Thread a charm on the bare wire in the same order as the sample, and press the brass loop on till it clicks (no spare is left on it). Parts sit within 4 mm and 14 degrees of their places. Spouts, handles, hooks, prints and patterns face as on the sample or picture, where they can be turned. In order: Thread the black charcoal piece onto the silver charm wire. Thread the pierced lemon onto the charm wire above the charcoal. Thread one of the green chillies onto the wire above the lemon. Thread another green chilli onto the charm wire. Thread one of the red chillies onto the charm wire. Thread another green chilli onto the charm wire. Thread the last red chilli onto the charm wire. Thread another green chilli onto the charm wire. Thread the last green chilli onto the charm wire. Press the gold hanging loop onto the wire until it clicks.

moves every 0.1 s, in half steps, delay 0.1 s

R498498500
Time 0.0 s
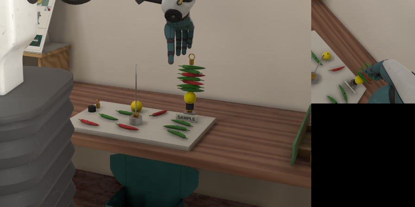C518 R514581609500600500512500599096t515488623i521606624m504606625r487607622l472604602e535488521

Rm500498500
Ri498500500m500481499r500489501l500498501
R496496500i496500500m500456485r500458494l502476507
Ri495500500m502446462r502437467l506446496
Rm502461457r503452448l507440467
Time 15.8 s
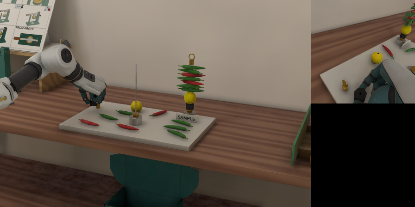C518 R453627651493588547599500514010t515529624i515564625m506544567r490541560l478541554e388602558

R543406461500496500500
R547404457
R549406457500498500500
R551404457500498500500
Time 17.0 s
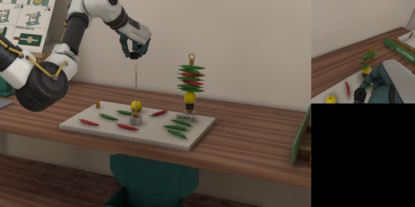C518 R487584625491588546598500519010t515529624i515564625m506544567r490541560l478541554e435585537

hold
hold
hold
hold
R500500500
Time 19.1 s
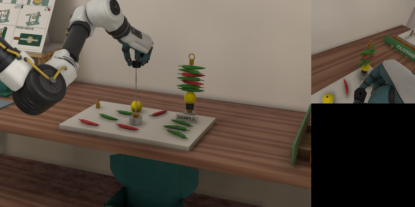C518 R488590625491588546598500519010t515529624i515565626m506544567r490541560l478541554e435586534

R496538500
R496548500
R496556500
R498556500
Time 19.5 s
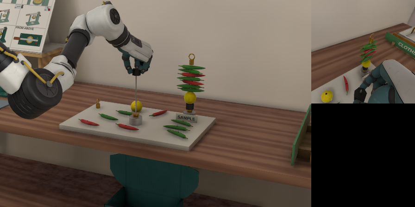C518 R488598625491588546598500519010t516529624i515565626m506544567r490541560l478541554e432588532

R498554500
R498554500
R498556500
R498554500
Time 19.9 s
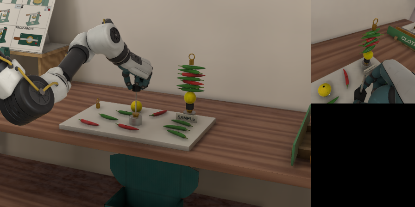C518 R488610625491588546598500519010t516529624i515565626m506544567r490541560l478541554e427592531

R496554500
R496552500
R498544500
R498530500
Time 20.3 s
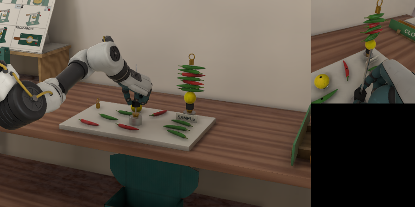C518 R488622625491588546598500519010t516529624i515565626m506544567r490541560l478541554e423595531

R498514500
hold
hold
hold
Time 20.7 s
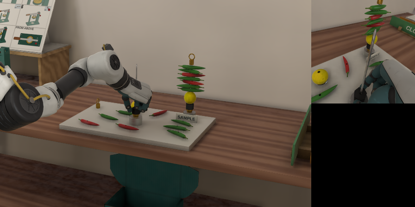C518 R488626625491588547598500519010t516529624i515565626m506544567r490541560l478541554e421596532

hold
Rt500504499i501495499
Rt499498501i501504501m500500504
Rt499485502i501517502m499503527r500500501
Rt499470501i505528502m498531553r500500502l500500502
Rt500466498i505528499m498555549r500501503l501499504
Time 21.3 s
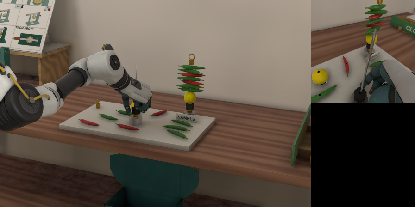C518 R488627625491588546598500519025t515520626i516577628m506543586r490541561l478541555e421596532

Ri506521497m501551526r500501503
Rt500486497i504513496m502529505r500500502l501499503
Rm502515500r500500502
Rt500497499r500499501
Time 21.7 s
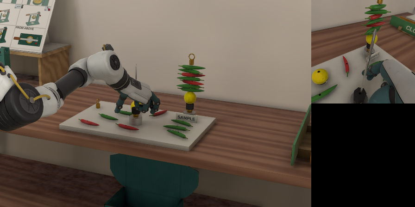C518 R488627625491588546598500519096t515489623i523601626m506599625r490542564l479539559e421596532

Rr500499501
Rr500499501
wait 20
R498486496t500515502i501493500m500491500
R499472492t500517502i501491500m500488500
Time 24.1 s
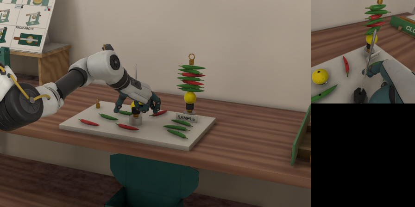C518 R488627625491588546598500519096t515489623i523602626m507605625r490540566l479539559e421596532

R499446488t500515501i500491500m500489500
R497426488498500500500t500510500i500491499m500488500
R497406494496500500500t500510500i500490500m500488500
R496396504494500497500t500505500i500490500m500488500
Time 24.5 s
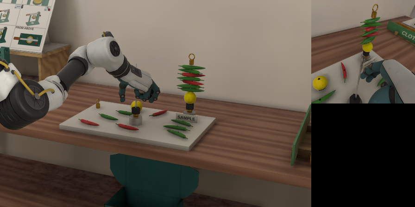C518 R488615623491588546598500519065t515508625i524588626m506589626r490540566l479539559e425593529

R496394522494500497500t500504500i500496500m500495500
R496402540494500499500i500496500m500497500
R495424562494502499500t500503499i500499499m500498499r500500499l500500499
R493450578494502499500t500501500i500498500m500498500r500500501l500500501
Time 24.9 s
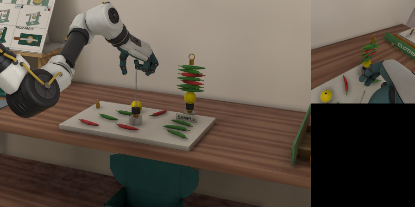C518 R488594628492590543598500518052t515513625i524580626m506580626r490540566l479539559e430589538

R492486588494502499500t500503500i500498500m500497500r500500499l500500499
R492516588494502499500t500499500i500499500m500500501r500500501l500500501
R491548581496502498500t500499500m500501500
R493570566498502498500t500499500i500501500
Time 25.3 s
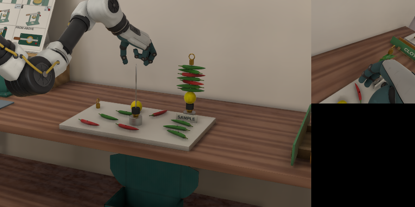C518 R487594646493592539599501517049t515515624i524578625m506579626r490540566l479539560e423586563

R493590544498504498500
R493596523l500500499
R493596505500504498500
R495584493
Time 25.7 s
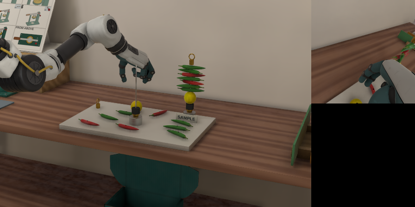C518 R486613655494593537599500515050t515514624i524579625m506580625r490540566l478539560e415586570

R497560492
R497536492500502500500
R498514496
hold
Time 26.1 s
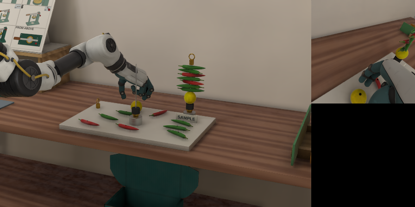C518 R485625653495593537599500514050t515514624i524579625m506580625r490540566l478539559e413589568

hold
hold
R502502498
R506508499
R508516499
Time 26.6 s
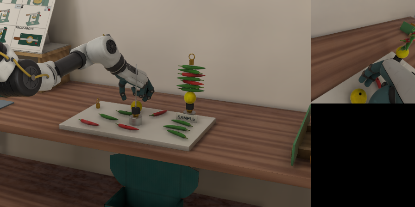C518 R486626653495593537599500514050t515514624i524579625m506580625r490540566l478539559e413589569

R506520501t500505500i500495500m500495500
R502522500
R498516498t500505500i500495500m500495500
Rt500504500i500495500m500495500
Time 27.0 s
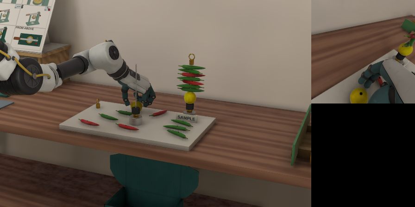C518 R487631654495593537599500514042t515518625i524575625m506575625r490540566l478539559e414588569

R496500498t500504500i500495500m500495500
R498496500t500504500i500495500m500495500
Rt500505500i500495500m500495500
Rt500500499i500495500m500499500
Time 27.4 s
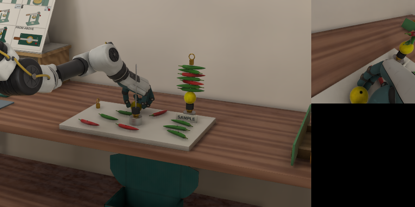C518 R487632653495593537599500514032t515522625i524569625m506570626r490540566l478539559e414588569

Rt500502500i500499500m500499500
Rt501508498i500498499m500497498r500500499
Rt501514498i499496499m500494498r500500497l501500497
Rt501516496i499493498m500493497
